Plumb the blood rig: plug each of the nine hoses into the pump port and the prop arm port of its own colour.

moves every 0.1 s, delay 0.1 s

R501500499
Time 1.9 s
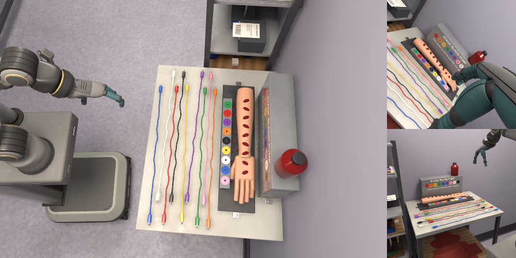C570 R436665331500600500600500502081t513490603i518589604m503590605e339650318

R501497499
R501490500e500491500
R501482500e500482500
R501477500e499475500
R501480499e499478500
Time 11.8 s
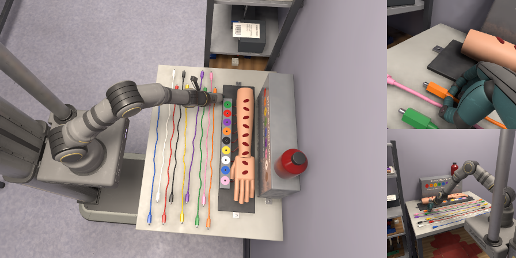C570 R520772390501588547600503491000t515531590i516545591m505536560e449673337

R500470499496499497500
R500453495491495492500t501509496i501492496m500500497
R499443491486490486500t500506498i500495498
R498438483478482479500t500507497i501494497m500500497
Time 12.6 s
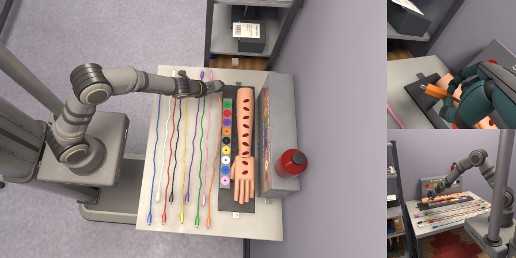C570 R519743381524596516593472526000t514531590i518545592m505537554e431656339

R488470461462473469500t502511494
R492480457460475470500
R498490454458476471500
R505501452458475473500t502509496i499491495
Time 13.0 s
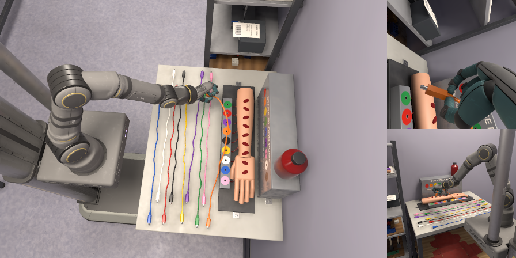C570 R516732367556582489566464566000t514532590i518545592m505538553e421649333

R512510451458474476500t502506498i499494497m500500499
R519521454463476480500t501505498i498495497
R525530461469479486500
R528536473480485491500
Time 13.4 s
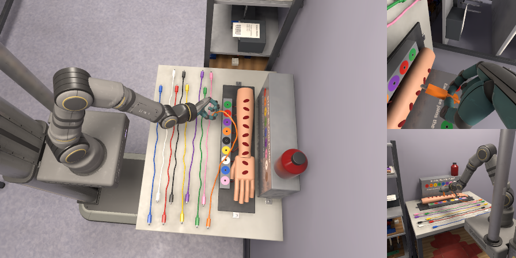C570 R521735351580555476536488593000t514531591i516546592m505538552e424649331

R528536484489492496500
R527532492
R525526496499499500500
R518516498
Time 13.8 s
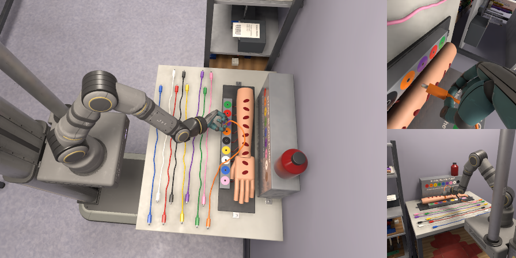C570 R530746346585547478526499597000t513531591i515546592m505538552e437658335

R510508498500500500500
hold
R500500499
hold
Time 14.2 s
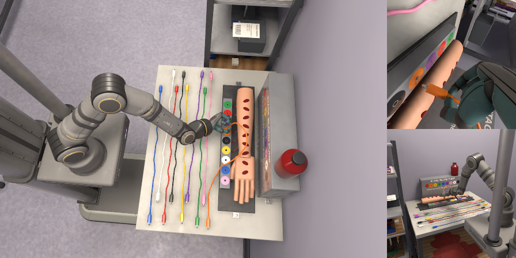C570 R534750345585547478526500597000t513531591i515546592m505538552e441663336

hold
R499503502
R498506504
R498509504
R499510502
R500507500
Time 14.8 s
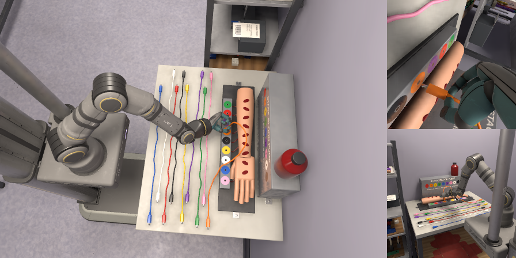C570 R533751346585547477526500597000t513531591i515546592m505538552e442664337

hold
R499502498
R498502497t502507497i501493496
R496502496i502492495
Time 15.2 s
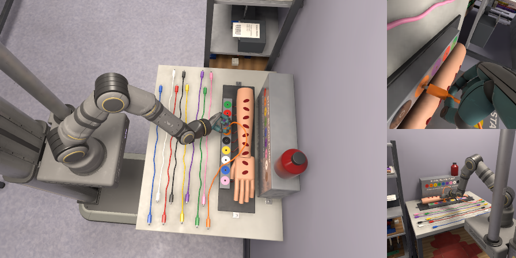C570 R533753347585547478526499597000t513531590i515546592m505538552e443665337

R496502495t503509496i502491495
Rt503510495i502490494
Rt502511494i501488493
hold
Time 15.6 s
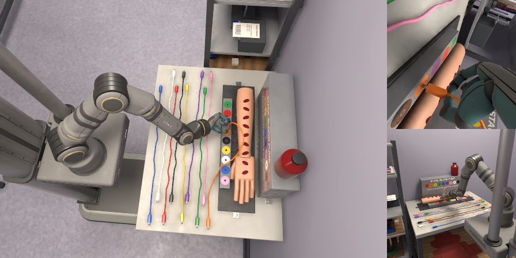C570 R532752346586547478525499597000t514532590i517547593m505538552e442664337

hold
hold
R499505497t503513493i503486491m500500501
R498508496t505520486i505479484
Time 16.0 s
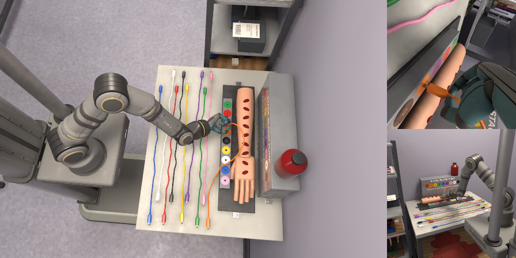C570 R532753346586547478526499597000t513532590i515546592m505538552e442664337

R498510495t506524482i506476479
R498513495
R497515494
R497517493
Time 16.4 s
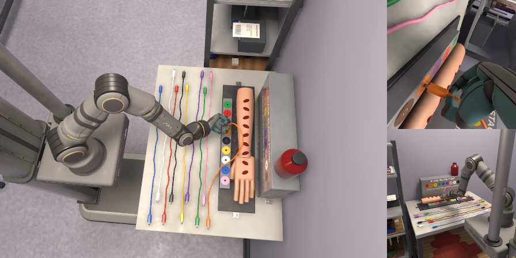C570 R532754345586546478525498597000t514534589i515547592m505538553e443665337

hold
Rt505518487
R497509500
R497506501
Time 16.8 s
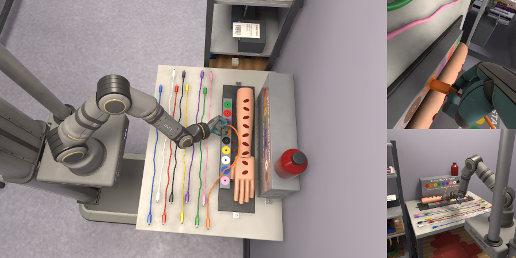C570 R532755344586546478526498597000t514538586i516544591m505538553e444666337

R498504502t504517489
R498501503
hold
hold
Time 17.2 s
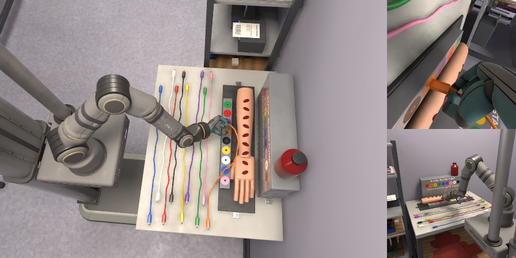C570 R532754344585547477526499597000t514538586i516544592m505538553e443665337

Rt505518488
hold
hold
R500499500500500500500m500500499
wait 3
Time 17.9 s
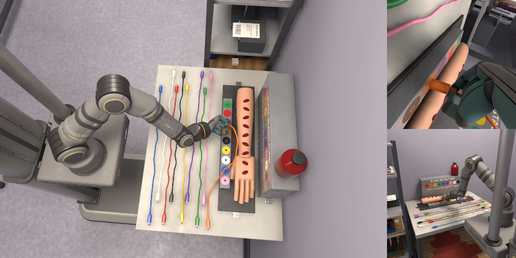C570 R533754344586547477526499597000t515538586i516544592m505538553e443665337

R500499499
hold
hold
hold
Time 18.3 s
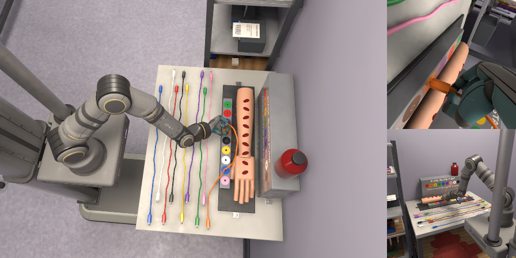C570 R533754344586547477526499597000t515538586i516544592m505538553e443665337

hold
R500499499
hold
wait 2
Rt504518488i506478480
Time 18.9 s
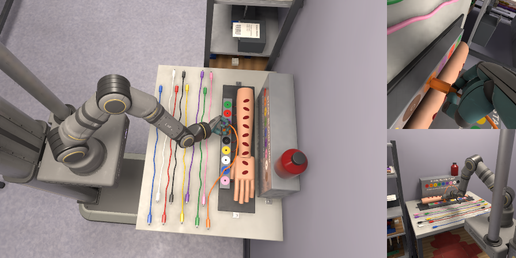C570 R533754344586547477526499597000t515538586i516544592m505538553e444666336

Rt504515491i505481484m500500501
Rt502504498i502492493m500500502
Rt500492503i499505499m500499505
Rt500490503i499508500m500499508
Ri499509501m500499509
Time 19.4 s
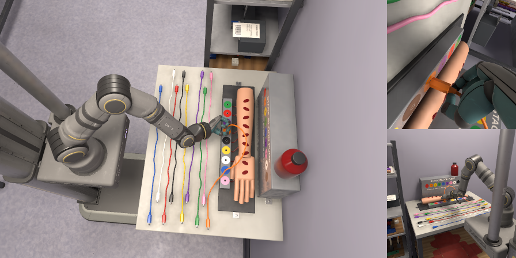C570 R533754344586547477526499597000t515534588i516546591m506537555e444666336

R499500500i499507500m500500507
Rm499500505
Rm499501504
R498499501
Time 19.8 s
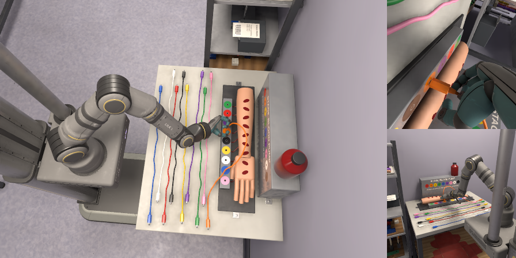C570 R533754344586547477526499597006t515527590i514555592m505536563e444665336

R496498503i500499499
R495498504i500498499
Ri500497500
Rm500500499
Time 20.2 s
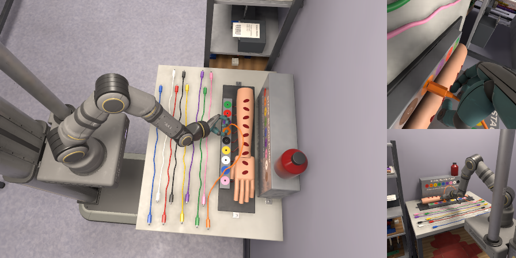C570 R532754345586547477526499597006t515527590i515554591m505536565e443665337

Ri500498500
Rm500500498
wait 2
R503500501500499501500
R505500502
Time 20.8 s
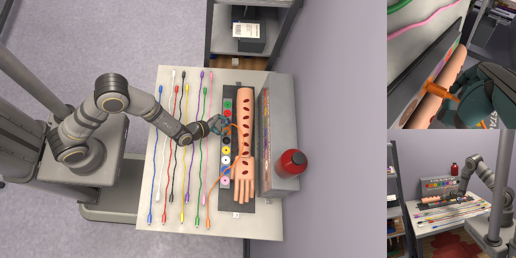C570 R531754345585547477526499597005t515527590i515552592m505536563e442665337

R505500502
R502501501
hold
hold
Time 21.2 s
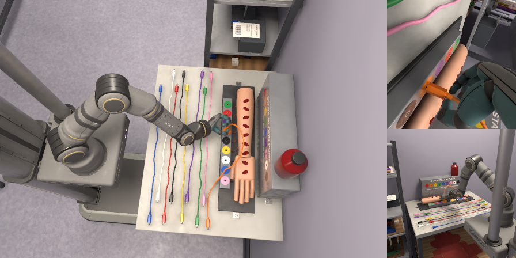C570 R533754346585547478525500597005t515527590i515552592m505536563e443665337

hold
Rt500502500i500497500
Rt500504500i501495500
hold
Rt500499500i501495500
Ri500495500
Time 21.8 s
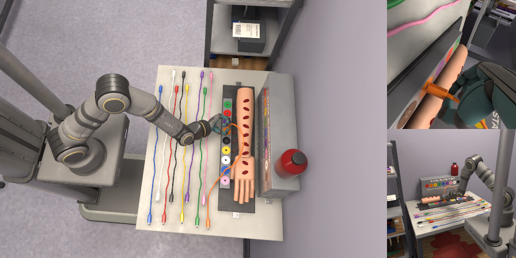C570 R533754346585547478525500597001t514529591i516549592m505536562e443665337

Rt500499500i500499500
Rt500504498i500497498m500500499
Rt501507497i501496496m500500497
Rt501505498i501496498
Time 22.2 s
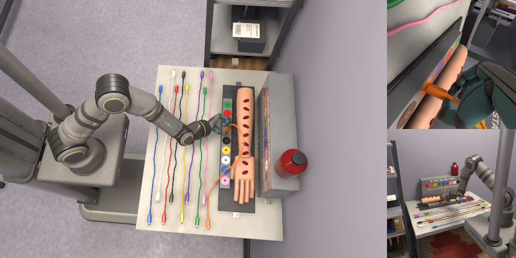C570 R533754346585547478525500597001t514528591i516546592m505536562e443665337

Rt501505498i501496498m500500497
R500500499500501499500m500500497
R498500498
R496501497t501505498m500500497
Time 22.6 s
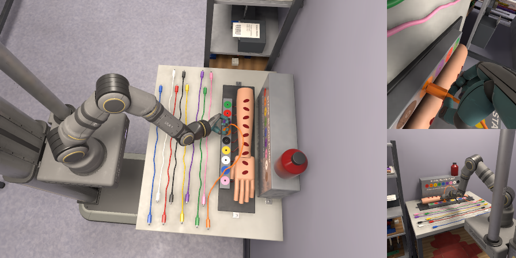C570 R533754346585547478525500597000t514530590i516545591m505536558e443665337

hold
R497501497t501506497i501494497m500500497
Rt501507497i501493496
Rt501508496i501492495m500500498
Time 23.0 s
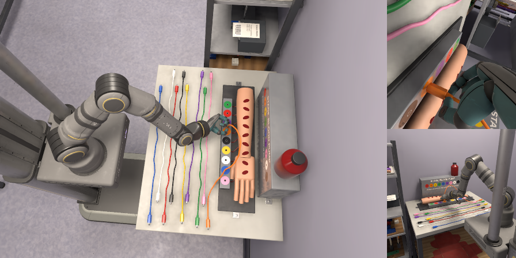C570 R532754345586546477526499597000t515530590i516546592m505536555e443665337

Rt501509496i502491495m500501498
Rt501510495i502490494
hold
R500502498t502516490i503484489m500500501
R499505497t504523484i505478482
R499508496t504523483i505478481
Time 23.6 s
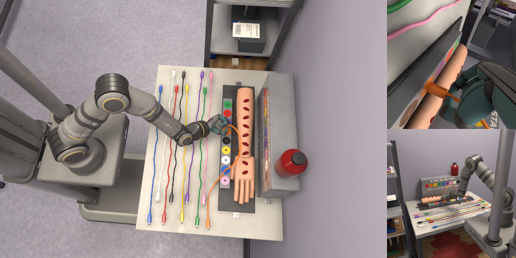C570 R532754345586546477526499597000t515531590i516545591m505537553e443665337

R498511496t504523483m500501499
R498512496
hold
R498511497
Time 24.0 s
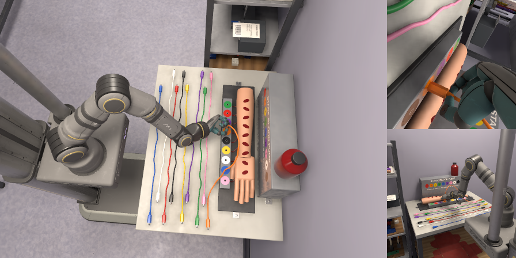C570 R532754345586546478526498597000t515533589i516546591m505538553e444666337

R499508498
R499506499
R499503500
R499502500
R499502500
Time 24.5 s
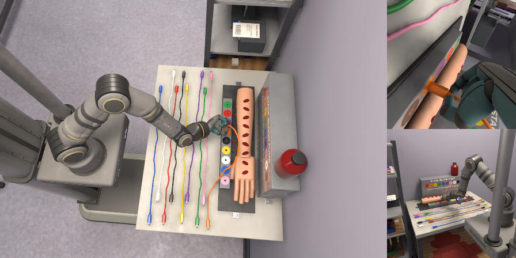C570 R532754345586546478526499597000t515533589i516545591m505538552e443665337

hold
hold
R499504499
R500505498
R500507497
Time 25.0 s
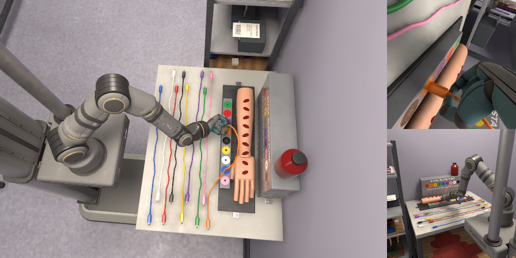C570 R532754345586546477526499597000t515533589i516545591m505538552e443665337

R500508496
hold
hold
R499507498
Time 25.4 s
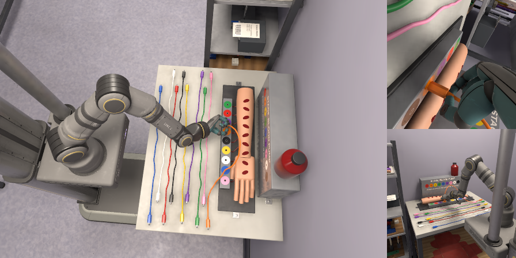C570 R532755345586546478526499597000t515533589i516545591m505538552e444666337

R500505499
R500503499
R500501500
hold
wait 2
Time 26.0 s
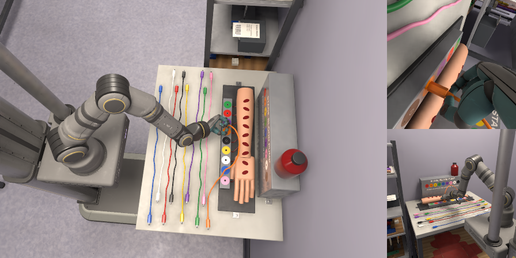C570 R532754345586547477526499597000t515533589i516545591m505538552e443665337

R500500499
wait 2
R500500499
hold
Rt503519487i504482486m500500501
Rt501507495i501493495m500500503
Rt500496500i499505500m500497507
Rt500494501i499507501m500499505
Rt500494502i499507501
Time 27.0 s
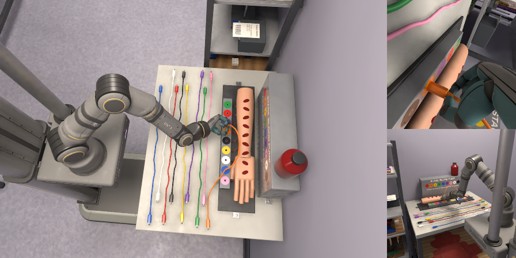C570 R532755345585547477526499597000t515531589i516547591m505537555e443665337

Rm500500502
Rt500499500i500501500m500500502
R500499500
R492496501m500500502
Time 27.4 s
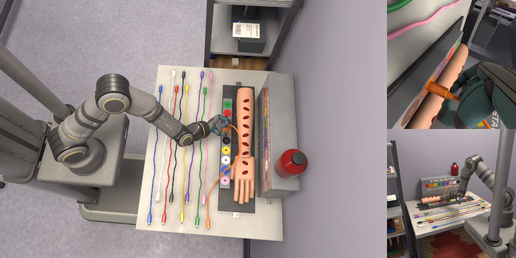C570 R532755345585547477526500597006t515526590i515553592m505536560e443665337

R483491503500499500500
R480480502499494496500m500500502
R483469498497487490500
R490455487496476483500
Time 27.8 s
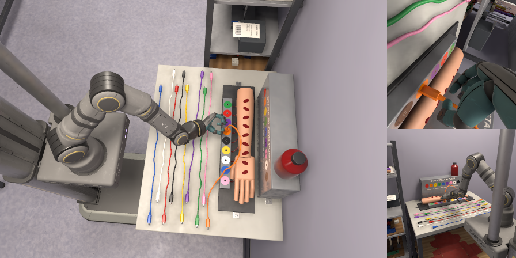C570 R527751346587545480523500597006t515526590i515553592m505536562e440662336

R493447476496465480500
R491451462496454487500
R485464450494448498500e517507466
R478481440488449514500e522515471
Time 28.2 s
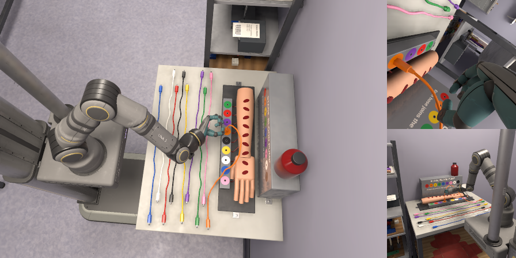C570 R525734340595527515484503599006t515526590i515553592m505536562e438658328

R474493435481454526500e525521477
R473502436473462534500e524523485
R474508440467469537500
R478514447462475537500
